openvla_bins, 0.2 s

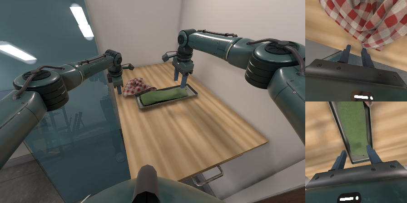R 138 -101 618, -1 73 68, -33 -65 69, 61. L -196 -69 694, -10 59 80, 32 78 -54, 34. Base. Head -2 42. Camera 1251, 0 -74 -67

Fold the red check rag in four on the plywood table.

128 128 128 128 128 128 141 125 129 127 128 128 128 78 128 128 128 128 128
